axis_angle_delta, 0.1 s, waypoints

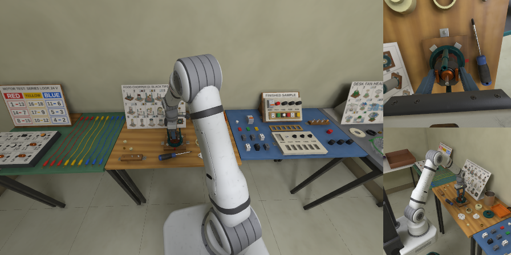R 577 118 92, 0 0 -100, -98 19 0, 52. Base. Camera 4 133 710, 69 -15 -71, -21 -98 0

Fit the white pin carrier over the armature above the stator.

position: -0.6 -0.7 6.1; gripper: 5.1
base: 0.0 0.0 0.0
